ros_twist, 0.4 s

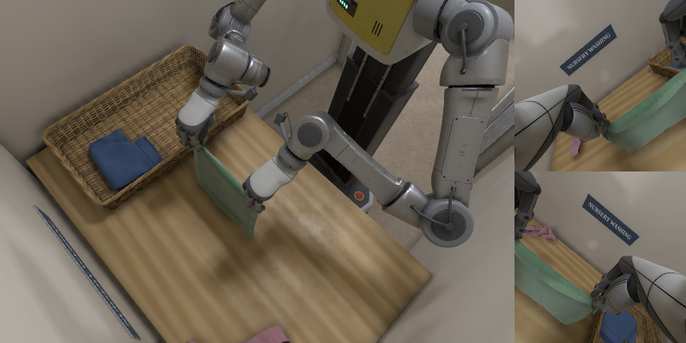R 583 -39 233, 10 2 -99, 97 20 10, 0, tips 17 44 135, 26 56 136, 6 56 135, -11 52 132. L 555 171 233, 11 1 -99, -99 -6 -11, 0, tips 18 -49 133, 26 -55 136, 7 -51 134, -11 -51 131. Base. Camera 809 440 1089, -31 -34 -89, -80 60 6

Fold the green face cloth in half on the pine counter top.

right_twist: {linear: {x: -0.067, y: -0.005, z: 0.021}, angular: {x: 0.00, y: -0.01, z: 0.00}}
right_gripper: {position: 0.000}
right_thumb: {thumb_x: 0.000, thumb_y: 0.000, thumb_z: 0.000}
right_index: {index_x: 0.000, index_y: 0.000, index_z: 0.000}
right_middle: {middle_x: 0.000, middle_y: 0.000, middle_z: 0.000}
right_ring: {ring_x: 0.000, ring_y: 0.000, ring_z: 0.000}
left_twist: {linear: {x: -0.067, y: -0.005, z: 0.019}, angular: {x: 0.00, y: 0.00, z: 0.00}}
left_gripper: {position: 0.000}
left_thumb: {thumb_x: 0.000, thumb_y: 0.000, thumb_z: 0.000}
left_index: {index_x: 0.000, index_y: 0.000, index_z: 0.000}
left_middle: {middle_x: 0.000, middle_y: 0.000, middle_z: 0.000}
left_ring: {ring_x: 0.000, ring_y: 0.000, ring_z: 0.000}
cmd_vel: {linear: {x: 0.000, y: 0.000}, angular: {z: 0.000}}
